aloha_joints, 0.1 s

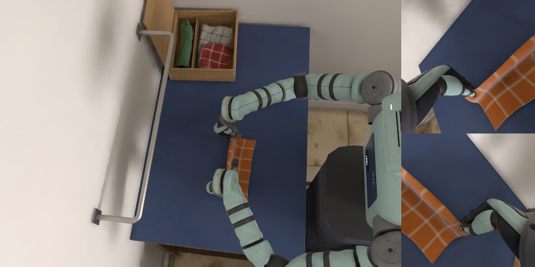R joints 48 30 -24 91 83 -126 81, 528 -174 64, -41 4 -91, 91 1 -41, 0, tips 13 32 105, 19 42 106, 4 42 105. L joints 69 27 -55 82 88 -107 95, 530 38 66, -41 -3 -91, -91 0 41, 0, tips 11 -35 106, 16 -45 106, 3 -44 106. Torso joints 226. Base. Camera 453 345 1364, 13 -37 -92, -99 -12 -9
[1.205, 0.479, -0.962, 1.429, 1.528, -1.871, 1.658, 0.00, 0.011, -0.035, 0.106, 0.016, -0.045, 0.106, 0.003, -0.044, 0.106, 0.833, 0.525, -0.418, 1.593, 1.454, -2.201, 1.418, 0.00, 0.013, 0.032, 0.105, 0.019, 0.042, 0.106, 0.004, 0.042, 0.105, 0.226, 0.000, 0.000, 0.000]

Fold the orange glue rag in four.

[1.213, 0.441, -0.953, 1.316, 1.520, -1.835, 1.573, 0.00, 0.015, -0.056, 0.099, 0.016, -0.031, 0.101, 0.003, -0.038, 0.103, 0.860, 0.498, -0.421, 1.493, 1.411, -2.147, 1.345, 0.00, 0.014, 0.048, 0.099, 0.017, 0.032, 0.101, 0.004, 0.039, 0.103, 0.227, 0.000, 0.000, 0.000]
